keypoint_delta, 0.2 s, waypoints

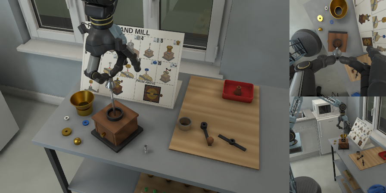R -124 509 677, 0 100 0, 66 0 75, 9, tips 0 -17 158, 30 95 176, 0 15 161, -30 94 177. Base. Camera 769, -2 66 75, 100 3 0

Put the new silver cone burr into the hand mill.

R500506500507499508495499494t500505497i500500500m500492495r500500500
